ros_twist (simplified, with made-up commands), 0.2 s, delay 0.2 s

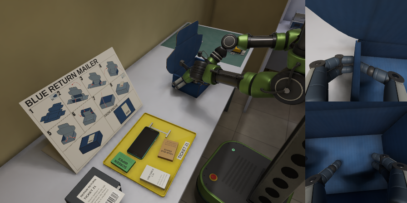R 449 -23 22, 43 -2 -90, 8 -100 6, 72, tips 0 -44 145, 12 44 146, -12 45 147. L 491 122 32, 64 4 -76, 6 -100 0, 4, tips 0 9 125, 12 -12 129, -12 -12 128. Base. Camera 13 850 667, 50 -56 -66, -74 -67 1

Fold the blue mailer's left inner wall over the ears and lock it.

right_twist: {linear: {x: 0.000, y: 0.000, z: 0.000}, angular: {x: 0.00, y: 0.00, z: 0.00}}
right_gripper: {position: 0.077}
right_thumb: {thumb_x: 0.000, thumb_y: -0.005, thumb_z: -0.002}
right_index: {index_x: 0.000, index_y: 0.000, index_z: 0.000}
right_middle: {middle_x: 0.000, middle_y: -0.001, middle_z: -0.005}
left_twist: {linear: {x: -0.003, y: 0.000, z: -0.043}, angular: {x: 0.12, y: 0.01, z: 0.02}}
left_gripper: {position: 0.000}
left_thumb: {thumb_x: 0.000, thumb_y: 0.016, thumb_z: 0.013}
left_index: {index_x: 0.000, index_y: -0.015, index_z: 0.010}
left_middle: {middle_x: 0.000, middle_y: -0.012, middle_z: 0.011}
cmd_vel: {linear: {x: 0.000, y: 0.000}, angular: {z: 0.00}}
